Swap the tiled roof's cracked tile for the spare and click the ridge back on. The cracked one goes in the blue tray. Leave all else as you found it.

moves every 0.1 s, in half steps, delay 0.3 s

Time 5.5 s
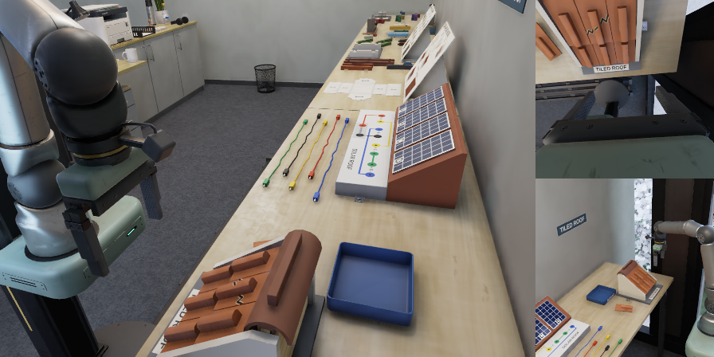C529 R447580353500600500469500405110e385506417

hold
R507498502500504500500
R517496503500510500485
R534494504500524500500
R551490507500538500467
R563488509500546500500
R565488510500552500481
R565490508500554500500
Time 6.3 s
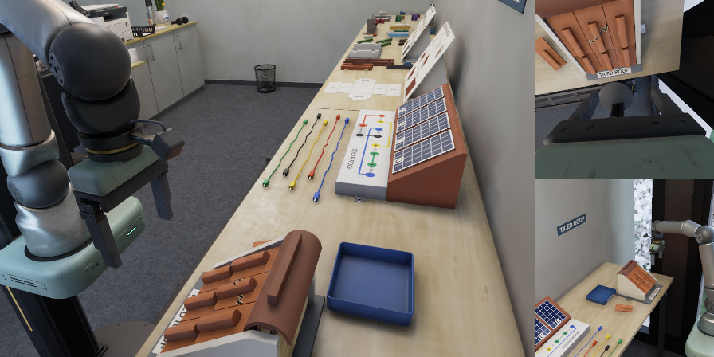C529 R452579353500600500456500410080e387507417

R562492507500556500482
R561492506500556500500
R561492506500554500500
R561494506500554500500
R561496506499556499500
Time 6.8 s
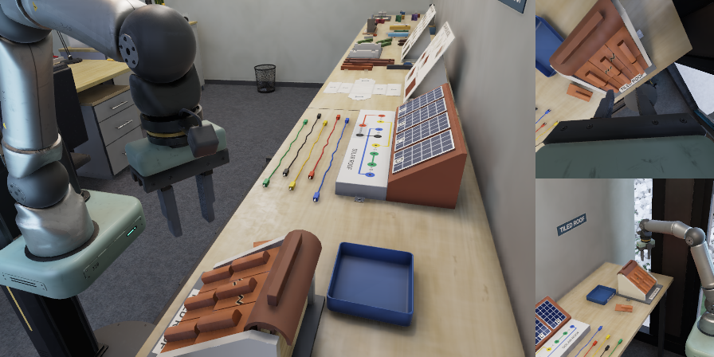C529 R470576356499600500418500442038e399511414

R562496505499556499500
R565498505501554499500
R566502503501552499500
R565502502500550500500
R554508499500542500500
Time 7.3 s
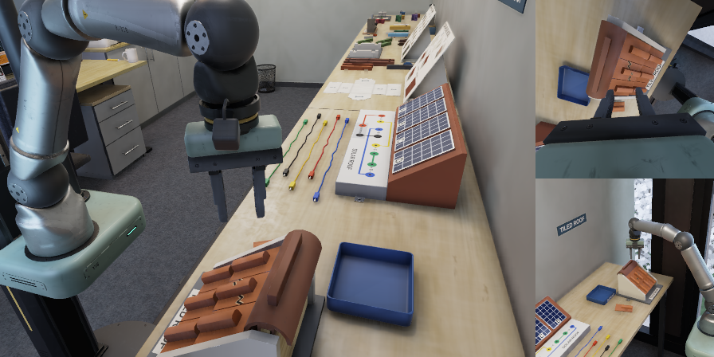C529 R487575357500600500400500491038e413518412

R540516495500532500500
R521516494499520499500
R506518492
R497512494
hold
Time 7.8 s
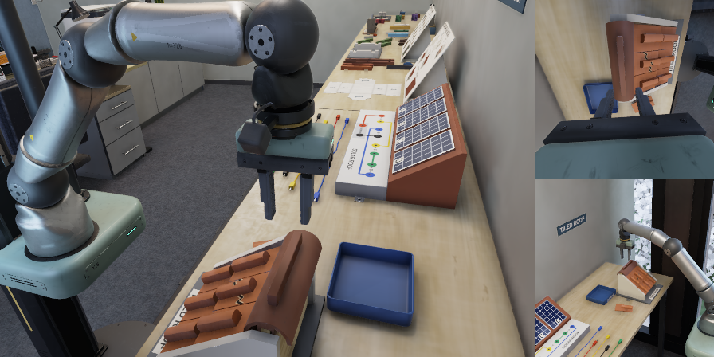C529 R501577357500600500404500530038e427529408

hold
R499502499
R497512494
R496524487
R495536483
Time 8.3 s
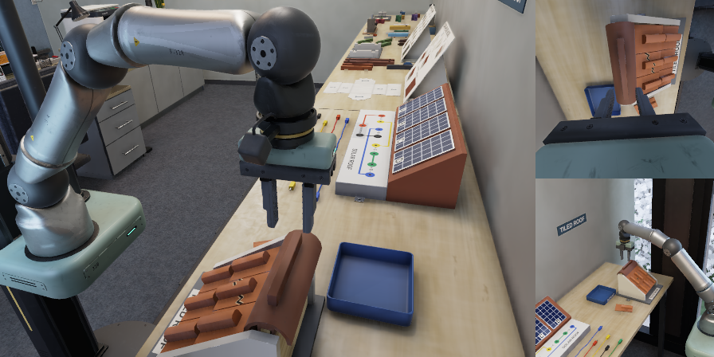C529 R501579356500600500405500531038e427530408

R494544479
R493540481
R495532486
R496522490
R497514491
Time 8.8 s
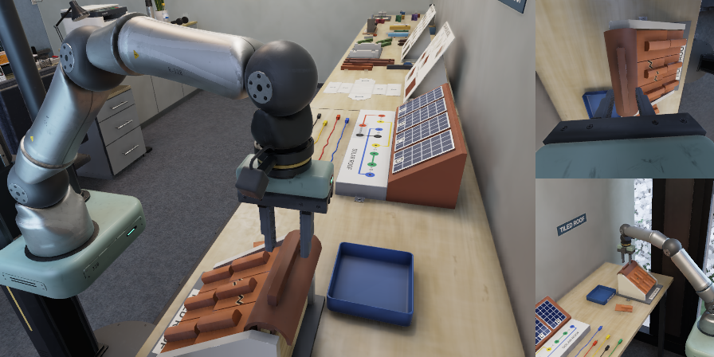C529 R500588352500600500405500531038e427530407

hold
R500502500
R500500500500500500462
R500500500
hold
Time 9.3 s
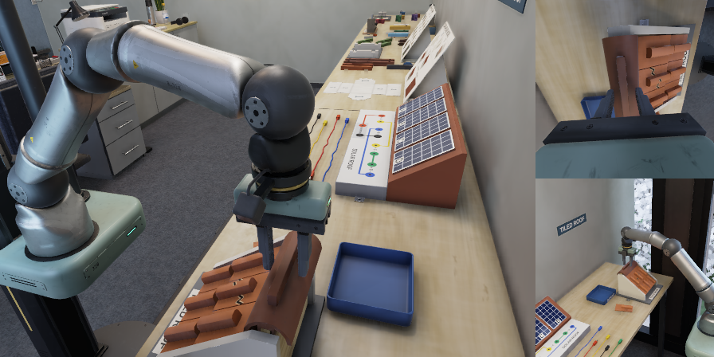C529 R499592350500600500405500531038e427531406

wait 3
R499492501
R499484501
R499470501
R500466500
R503458506500496500500
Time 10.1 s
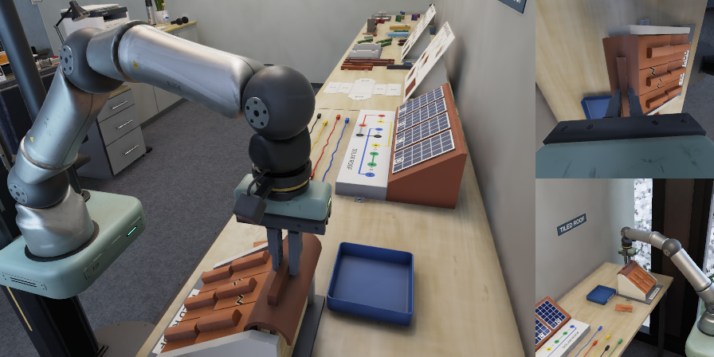C529 R499592350500600500405500531012e427531406

R508456520500490500500
R518462546500480500500
R529474572500470500500
R536486590500462500500
R537496597500460500500
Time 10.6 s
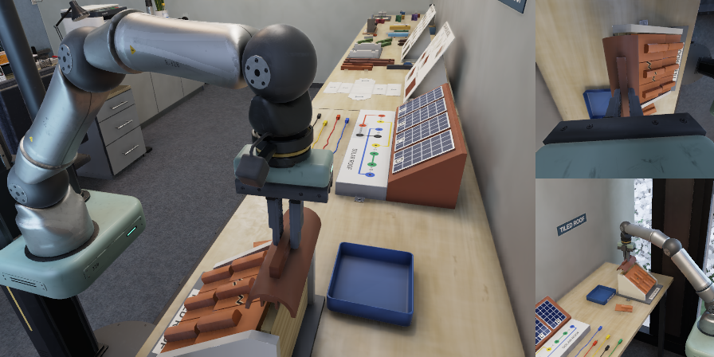C529 R500581353500600500403500526012e427530406

R538504596500458500500
R538508596500454500500
R538514596500452500500
R537518597500452500500
R537526594501452501500
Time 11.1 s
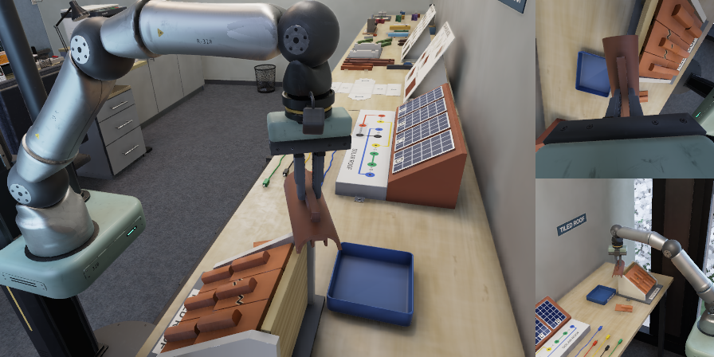C529 R510580378500600500401500489012e428528415

R537530592503452500500
R537538592501452499500
R534544589500452500500
R533552584500454500500
R530560576500454500500
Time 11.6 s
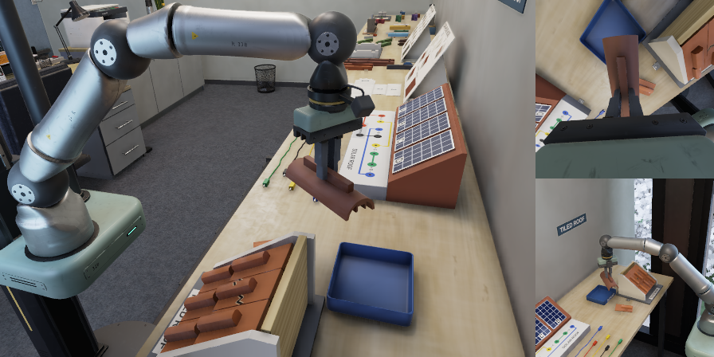C529 R520587404500600500416500445012e432530424

R526568566501456499500
R522578559501458499500
R516580543500464500500
R511576529500470500500
R505562514500478500500
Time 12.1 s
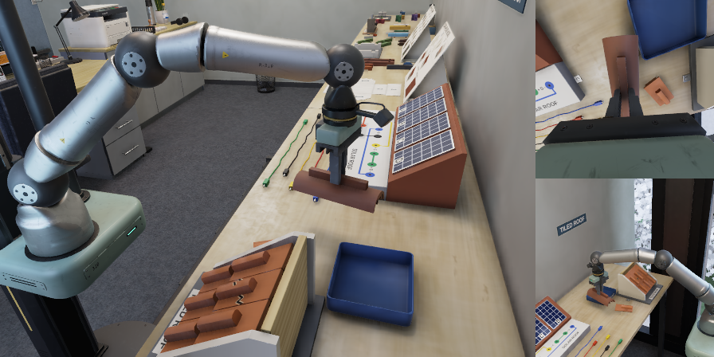C529 R529604425500600500448500415012e438536430

R503544506500484500500
R501528501
R499518499
R499508499
hold
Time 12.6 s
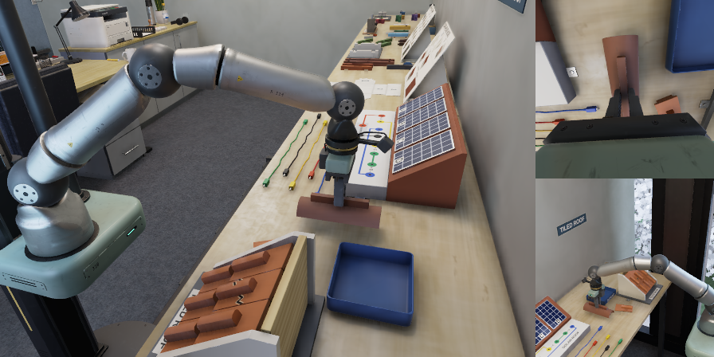C529 R531621431500600500469500405012e443542432

hold
hold
R500508500
R500516500
R499520501
R499518501
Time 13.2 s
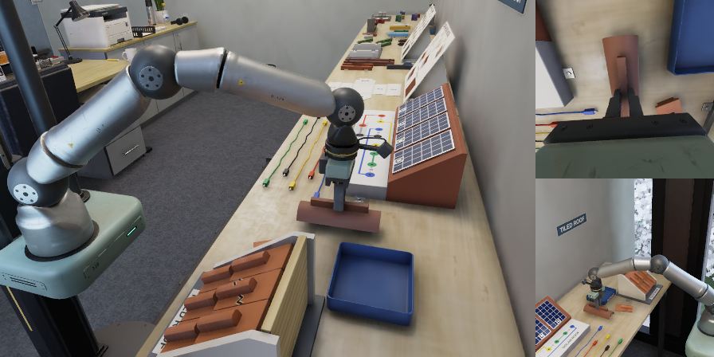C529 R531623431500600500469500405012e443543432

R500514500
R500512500500500500524
R500506500
hold
hold
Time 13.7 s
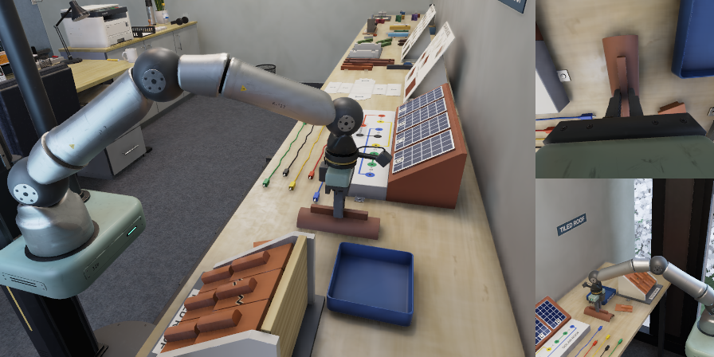C529 R531628431500600500469500405013e444544432

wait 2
R500486500
R499470499499500499495
R495446494499500496500
R486428485497500494500
R471422464497500491500
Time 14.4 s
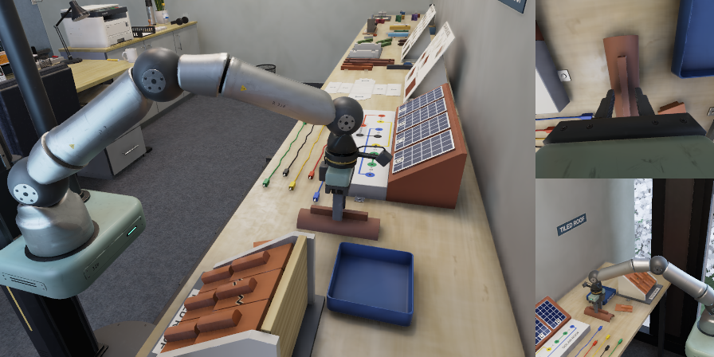C529 R531627431500600500469500405034e444544432

R455430446497500489500
R444438435496500487500
R438448429495500486500
R437458425495500486500
R436462423495500486500
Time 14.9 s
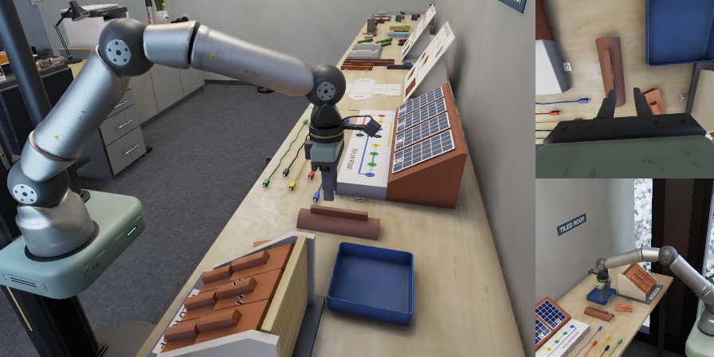C529 R523608422508600498469500405031e433531430

R436466423493500484500
R434470422495500483500
R433476420496500484500
R433480417495500486500
R434482416493500484500
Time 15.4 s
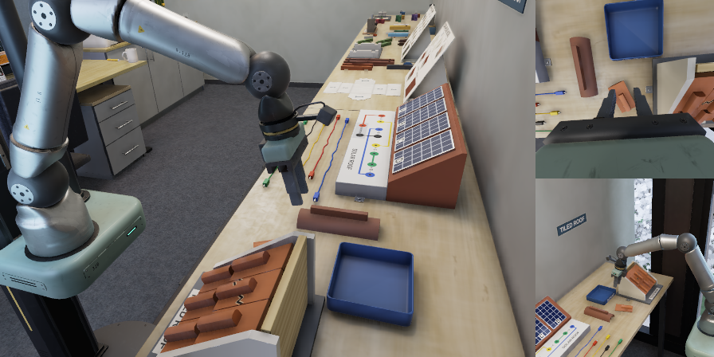C529 R506597401523597492469500405031e410514425

R434484416495500486500
R437490416495500486500
R439498415495500486500
R444506415496500487500
R454516422496500490500
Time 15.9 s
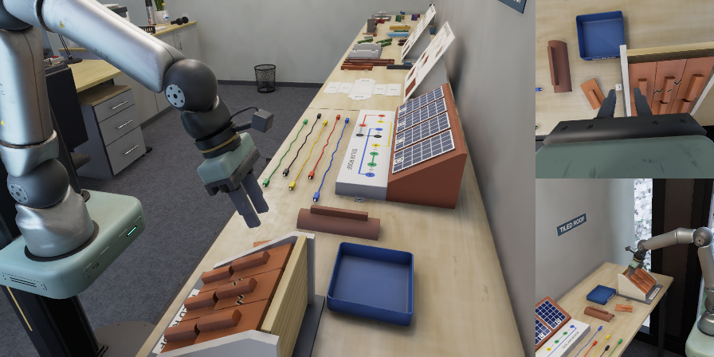C529 R487592378537592488469500405031e391507423

R476526443497502491500
R495532463497502494500
R506528483
R507518493
R506508500
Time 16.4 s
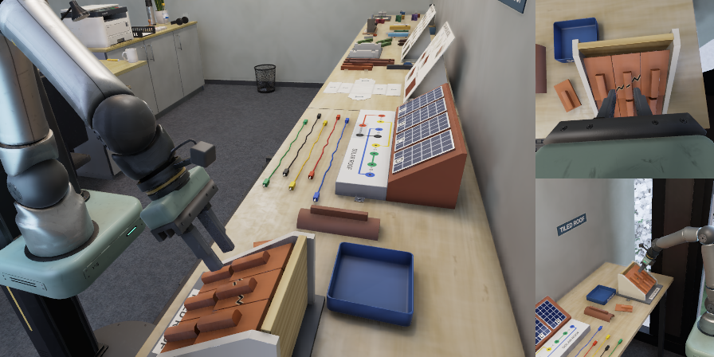C529 R476596359547587485469500405031e385506419

R503502500
hold
hold
R507512499
R516524496
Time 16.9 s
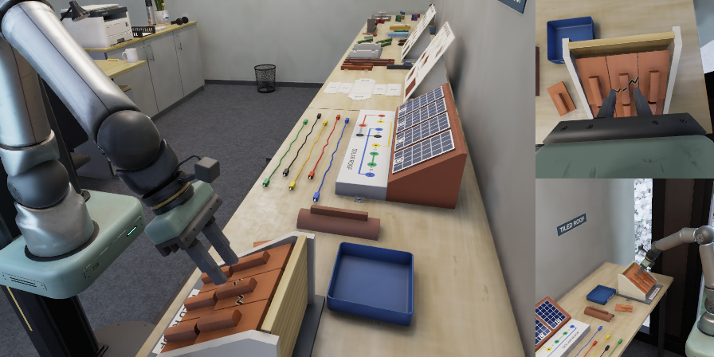C529 R477600357547587484469500405031e388507417

R517530495
R514528495
R513522496
R510516499
hold
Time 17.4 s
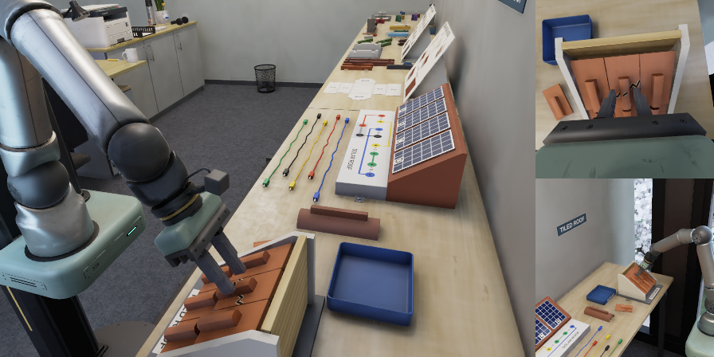C529 R480605356547587484469500405031e391508415

R500502500
R500500500500498500469
hold
hold
hold
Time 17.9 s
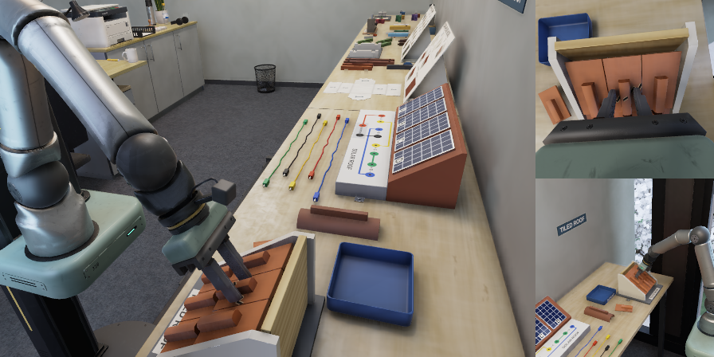C529 R482607356547587484469500405031e394509413

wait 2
R494492500
R489480503
R481466507
R477452511
R480428516503502503500
R492410524503502509500
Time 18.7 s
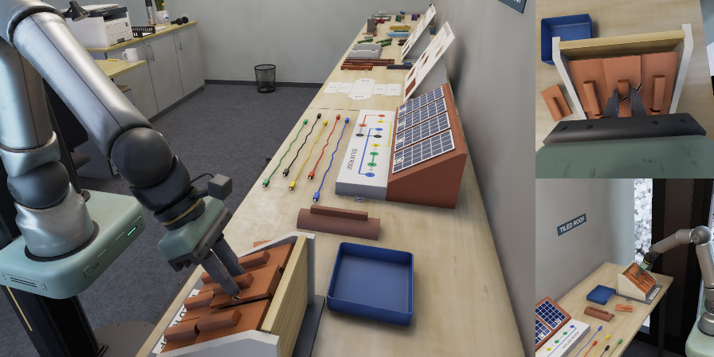C529 R480605356547587485469500405019e392508414

R519410532503500511500
R547418535504500510500
R571434537505502511500
R585450538504502513500
R595470540503500511500
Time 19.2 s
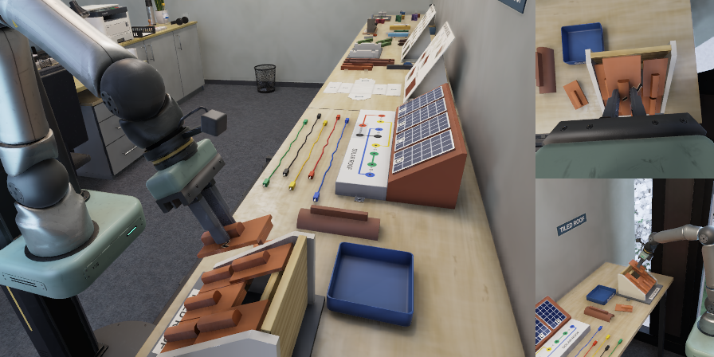C529 R480584363542590486469500405019e384505421

R598484537504500510500
R599500535505500511500e601546490
R600516533504500513500
R597534532503502511500
R588550527504502510500
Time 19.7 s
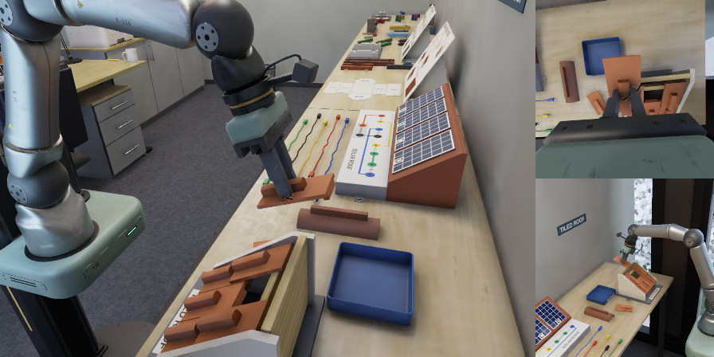C529 R504574373531595490468500405019e402511418

R579566522505500511500
R569580520505500511500
R552592517504502510500
R538598514504502510500
R527598508503500509500
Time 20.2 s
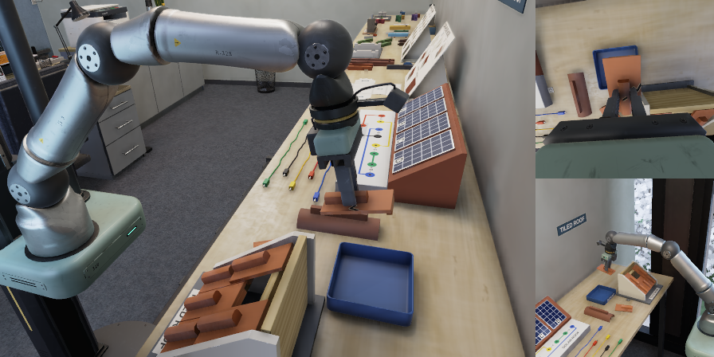C529 R528587380518598494467500406019e430530415

R515594505503500509500
R506574503503500506500
R504554502503500503500
R500534500501500501500
R500522500
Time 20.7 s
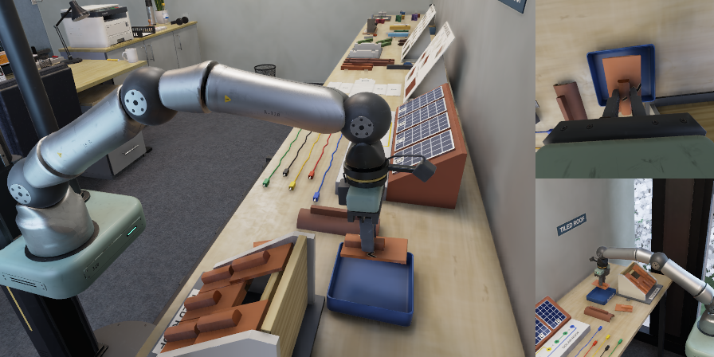C529 R536614383509600497466500406019e444548413

R499510501
hold
R500498500
hold
R500502500
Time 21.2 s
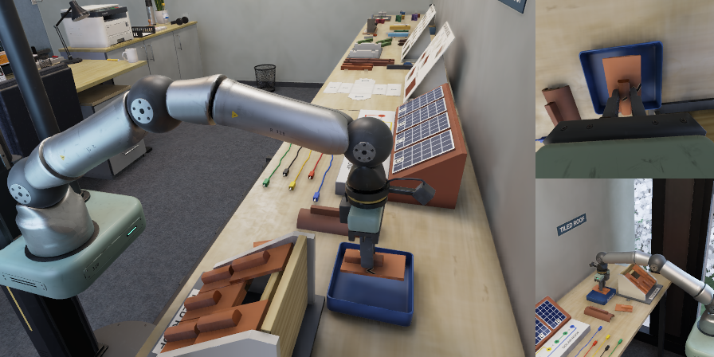C529 R536621383508600497466500406019e446552412

R500510500
R500522500
R500534500
R500540500
R500536500
R500526500
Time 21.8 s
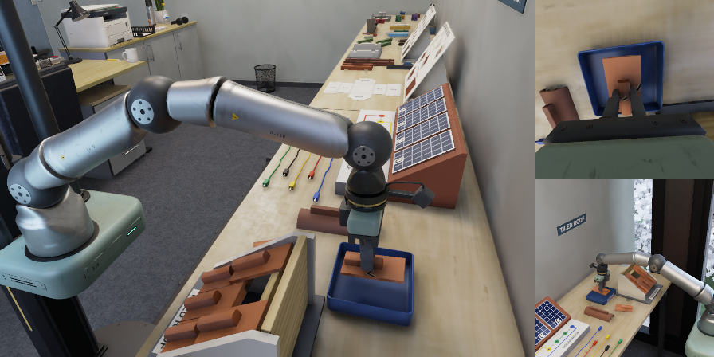C529 R536623383508600497466500406019e446552412

R499518499
R500514500500500500517
hold
R500502500
hold
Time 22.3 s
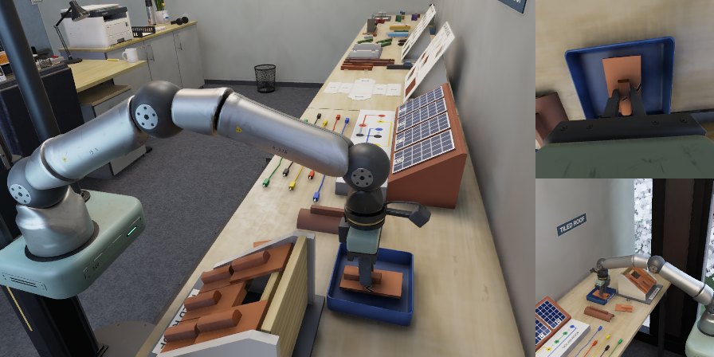C529 R536632383508600497466500406019e448554412

hold
hold
R500486500500500500504
R499470501
R494448503500498500500
R487430507500494500500
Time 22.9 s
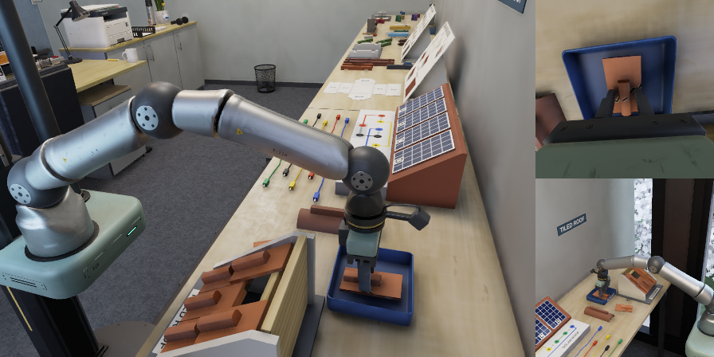C529 R536633383508600497466500406036e448555412

R473418515500488500500
R455420526500484500500
R437438538500482500500
R422460546500480500500
R415482553500478500500
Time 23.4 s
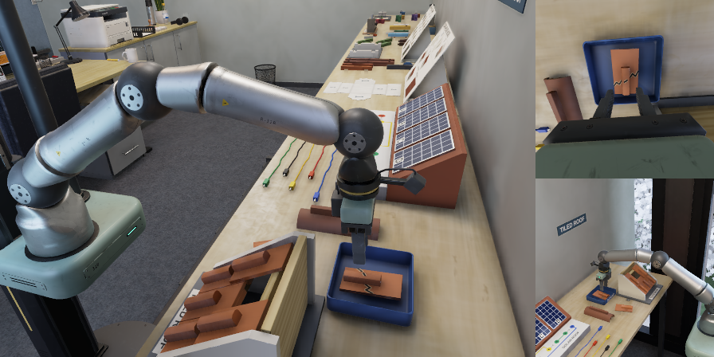C529 R532615386508600498472500404040e443546413

R414500554500478500500
R412516553500480503500
R416526551500480503500
R424534547501482501500
R434538541500486500500
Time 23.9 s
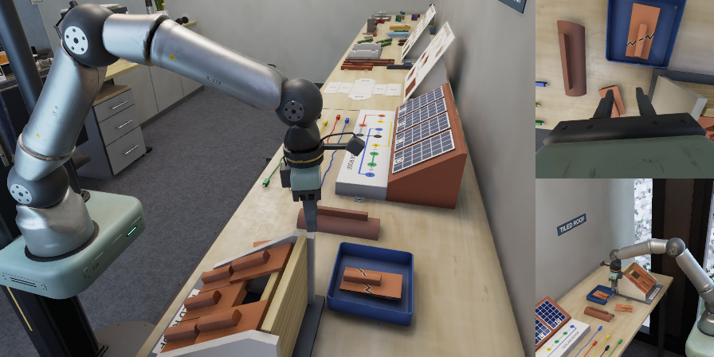C529 R510609399510600499491500400040e423523420

R454538530500490500500
R471534519501492501500
R488526508
R497518503
R500510500
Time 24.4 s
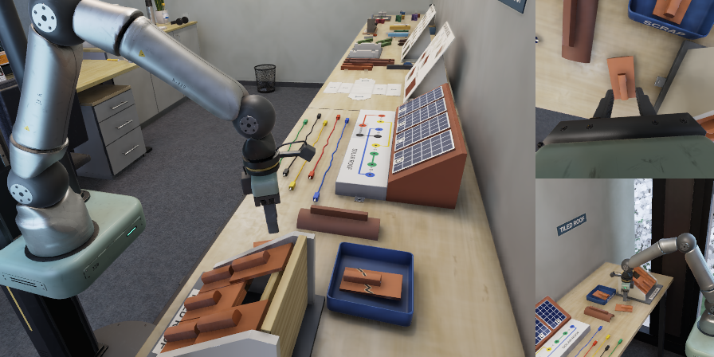C529 R493618410509600500505500400040e411515424

hold
hold
hold
R503512500
R503524500
R503536500
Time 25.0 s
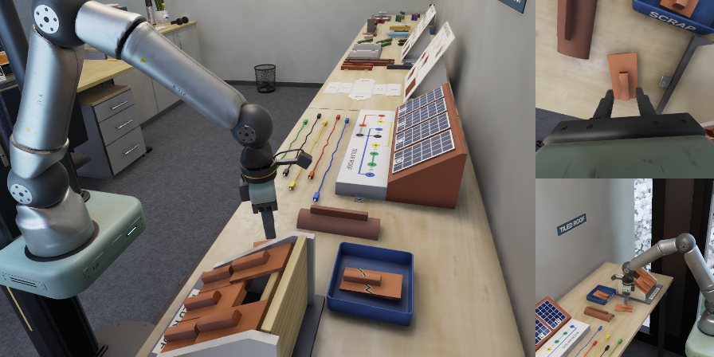C529 R492622410509600501506500400040e412515424

R503540500
R503536500
R503526500
R503518500
R503514500
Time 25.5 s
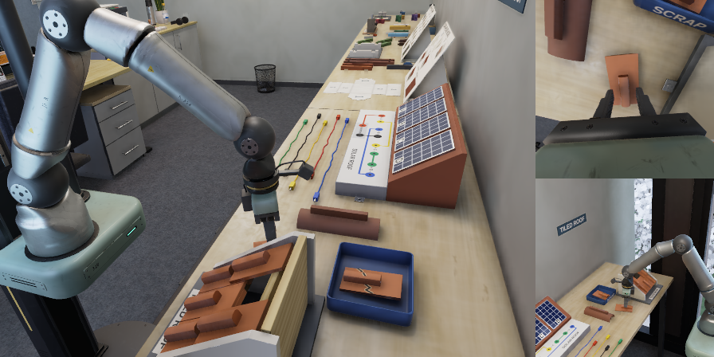C529 R493629410508600501506500400040e415517423

R500508500
hold
hold
R500498500500500500460
hold
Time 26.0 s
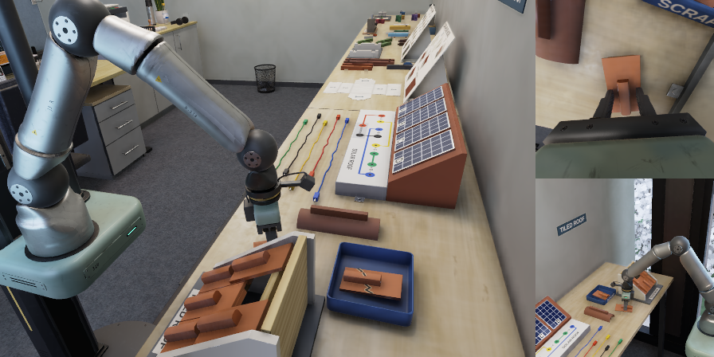C529 R493634410509600501506500400040e418519422

hold
hold
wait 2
R501486501
R500470500
R500444497499504496500
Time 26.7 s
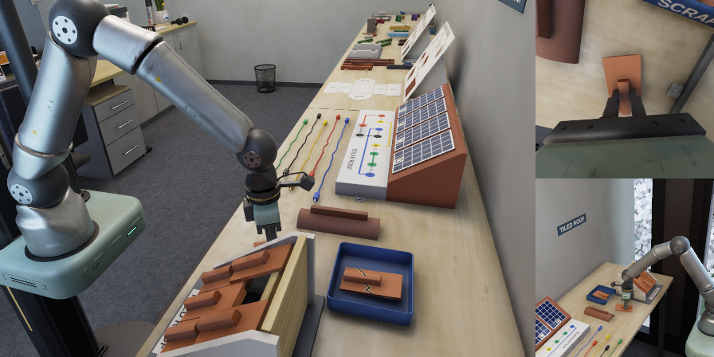C529 R493634410509600501506500400019e418519422

R500424494500508492500
R496406487500510486500
R494400476500512486500
R487400463499514484500
R484408449499516484500
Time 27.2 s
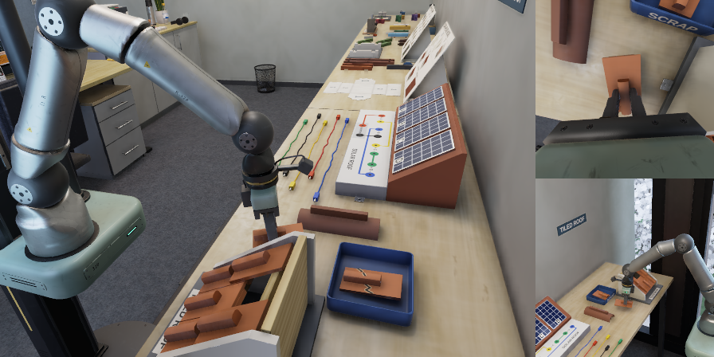C529 R493623410512599500503500400019e412515424

R475422433499516482500
R471438420499514482500
R466456408498514483500
R466474403496516484500
R468492399495516483500
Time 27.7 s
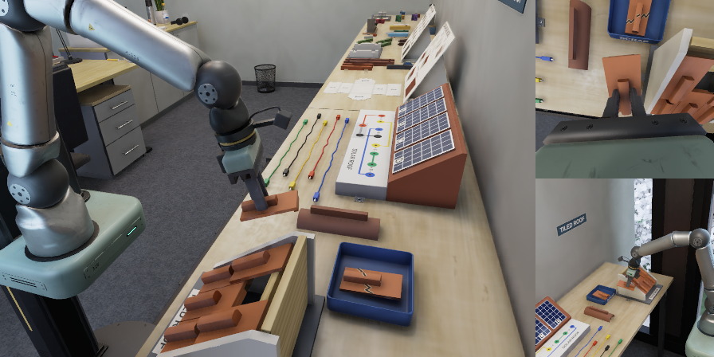C529 R489597398527596497490500401019e393507425

R469508397495514483500
R473522404496512484500
R481532416496512487500
R493536438497510491500
R503536462497506494500
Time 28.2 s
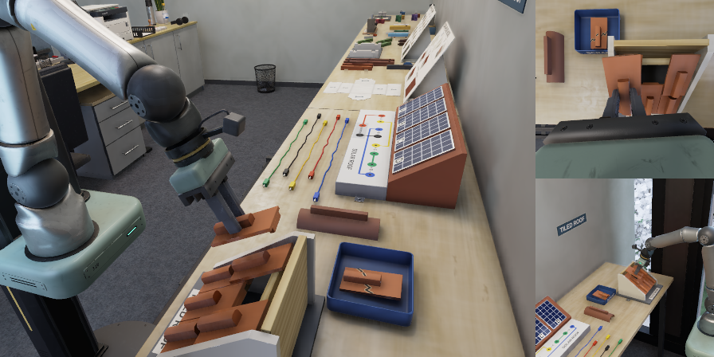C529 R480592371541590490476500403019e385505422

R508530482
R510522493
R509516497
R507510499
hold
